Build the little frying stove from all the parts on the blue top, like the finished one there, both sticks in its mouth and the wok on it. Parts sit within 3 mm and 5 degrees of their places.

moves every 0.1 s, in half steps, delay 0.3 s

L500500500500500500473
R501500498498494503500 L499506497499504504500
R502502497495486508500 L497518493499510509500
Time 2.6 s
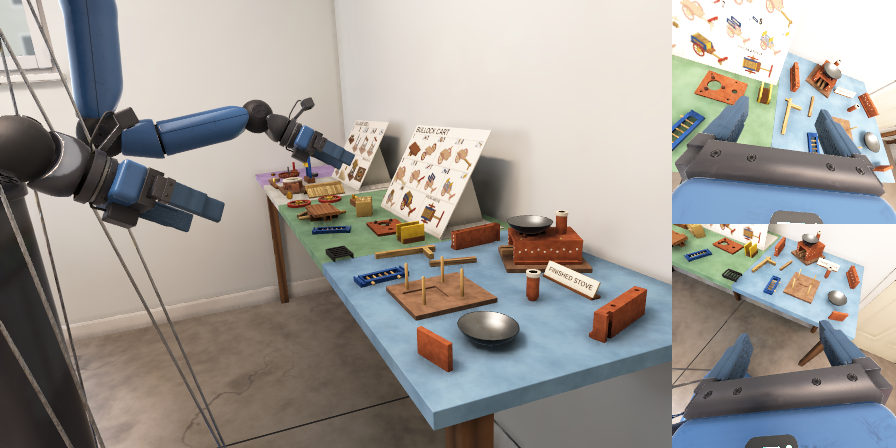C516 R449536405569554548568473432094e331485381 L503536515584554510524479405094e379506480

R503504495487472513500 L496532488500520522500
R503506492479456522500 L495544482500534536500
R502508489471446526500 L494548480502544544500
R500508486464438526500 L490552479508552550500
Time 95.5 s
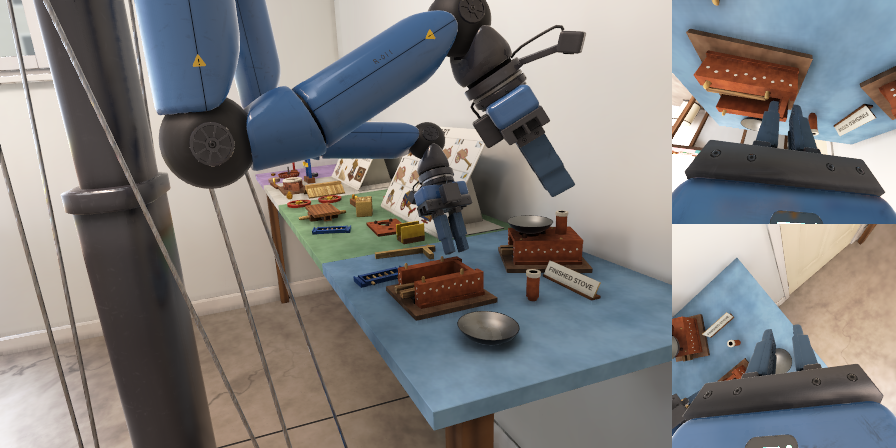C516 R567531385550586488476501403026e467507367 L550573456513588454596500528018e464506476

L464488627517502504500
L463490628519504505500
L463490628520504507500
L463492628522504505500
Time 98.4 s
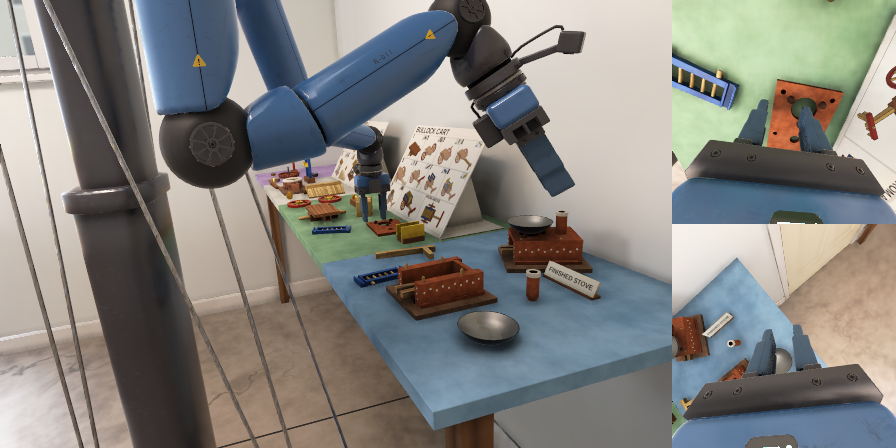C516 R567531385550586488476501403026e467507367 L519589564500600500598500520044e478500504

L500502500
hold
hold
hold
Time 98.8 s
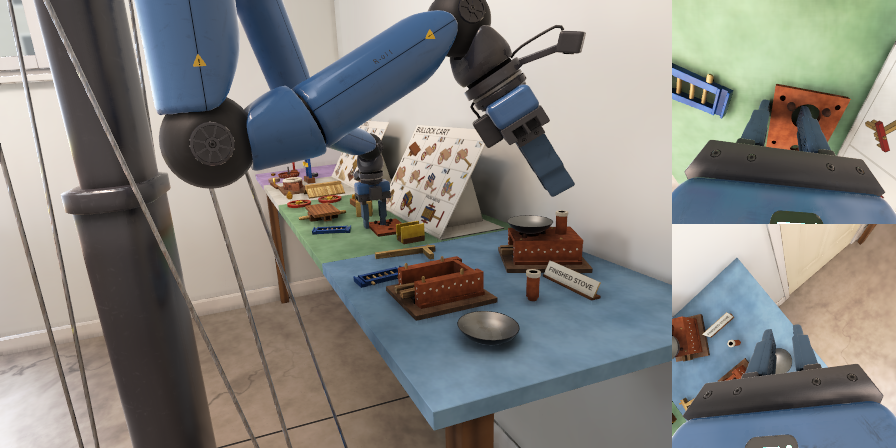C516 R567531385550586488476501403026e467507367 L520592564500600500598500520032e479500504

hold
L500486500
L500470500
L500456497
L500448494
L501442490
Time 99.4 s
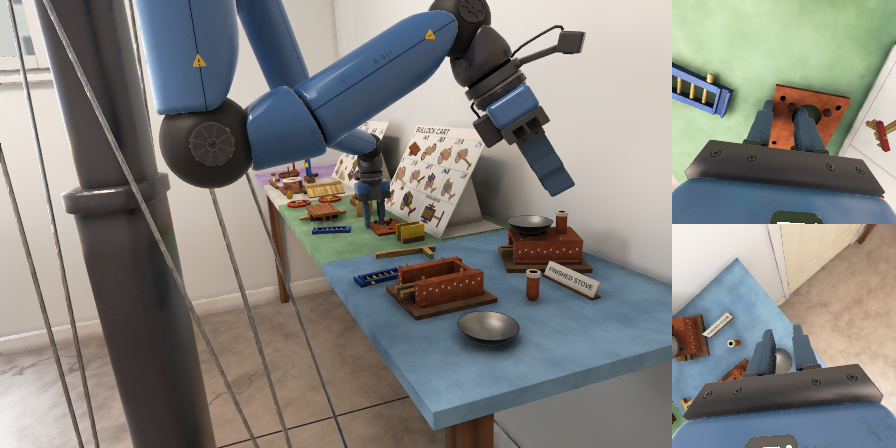C516 R567531385549586488476500403026e467507367 L520590564500600500598500520032e478500503

L503440481
L507430461
L509424437
L511432412499492502500
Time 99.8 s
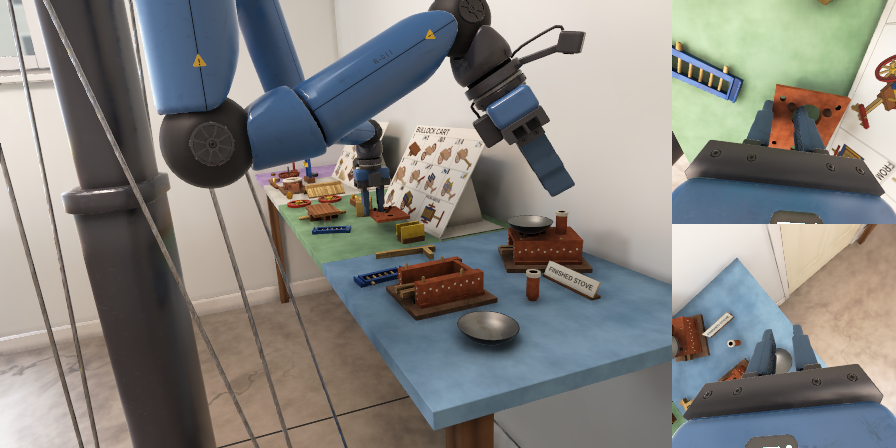C516 R567531385549586488476500403026e467507367 L520579562500600500598499520032e475502497

L513446394499480502500
L514462384499468502500
L515476379498458499500
L515486379498452499500
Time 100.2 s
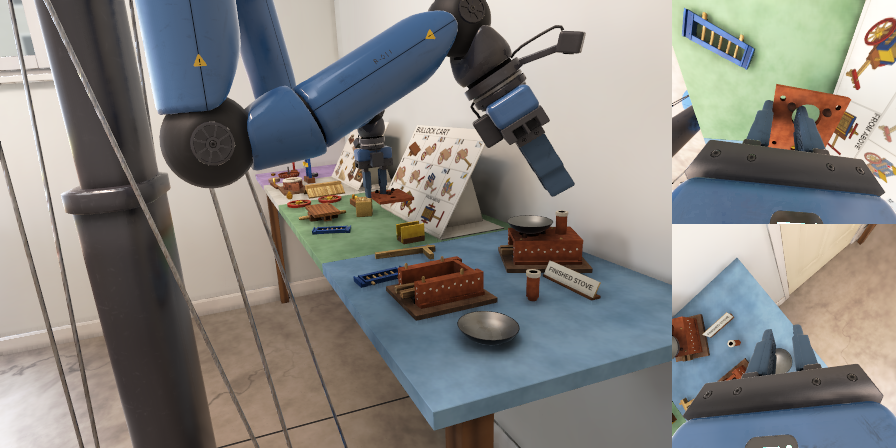C516 R567531385549586488476500403026e467507367 L522564547500600501597500524032e468506485

L515494379497448500500
L515498379498444499500
L515502377498440499500
L515504377498438499500
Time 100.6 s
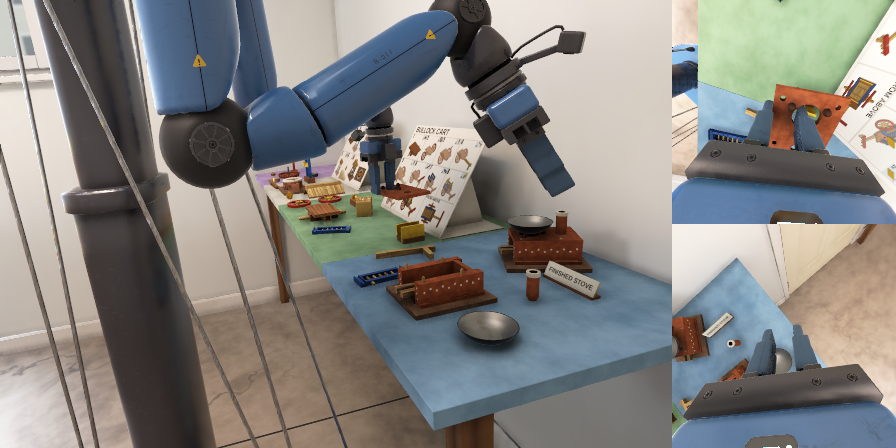C516 R567531385549586488476500403026e467507367 L525559521500600501585500553032e459507475

L516506378498438499500
L516510378497438500500
L516512378497440500500
L516514378498442499500
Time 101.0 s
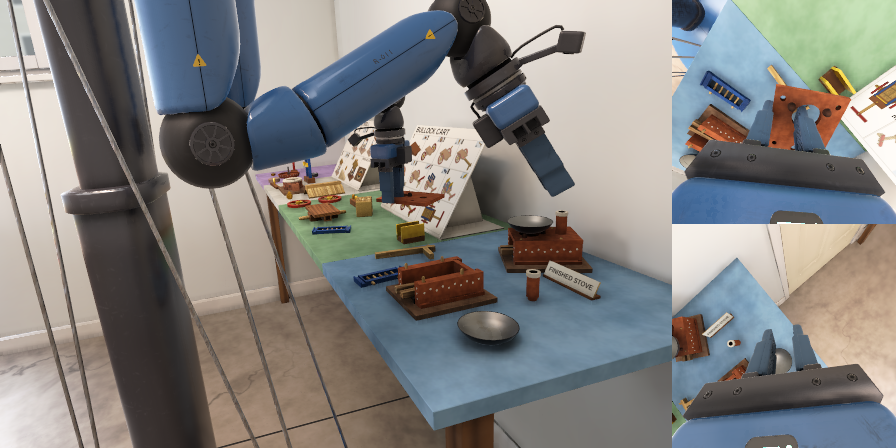C516 R567531385550586488476500403026e467507367 L528559495500600501553499585032e451506473

L516518378498444499500
L516520378498446499500
L515522379498452499500
L516526385498458499500
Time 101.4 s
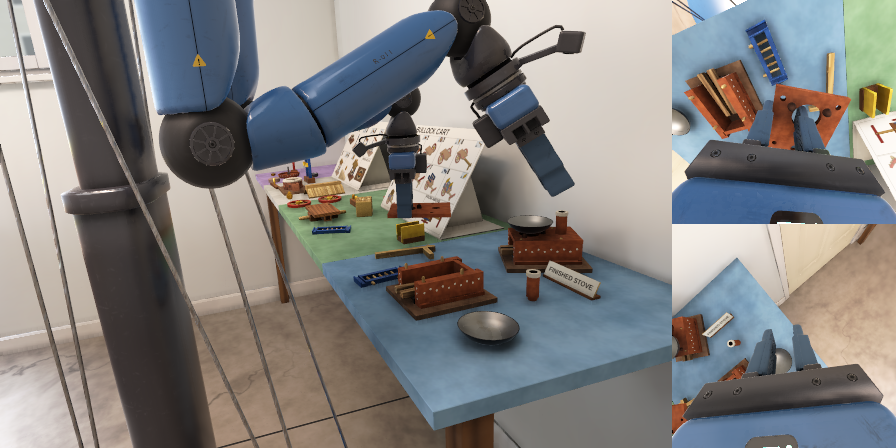C516 R567531385549586488476500403026e467507367 L531562468499600501511499599032e453506476

L514528397498466499500
L511532418498482499500
L508536441498494499500
L504532470
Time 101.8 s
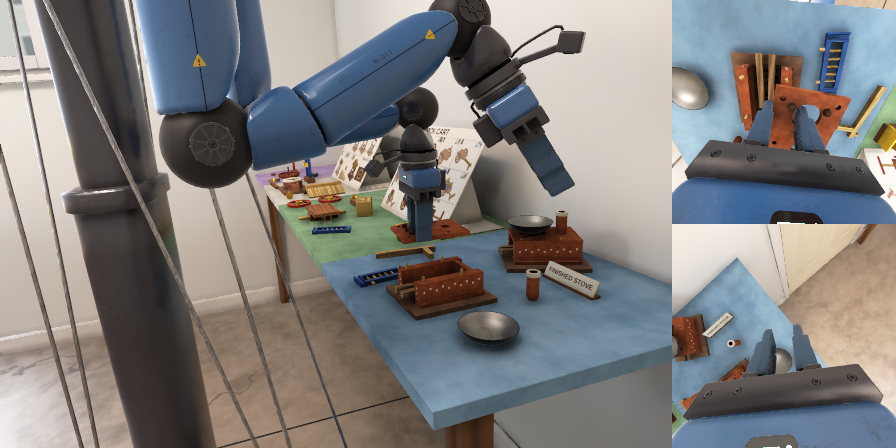C516 R567531385549586488476500403026e467507367 L535567443500600501477499597032e463507473

L502524491
L500512500
hold
hold
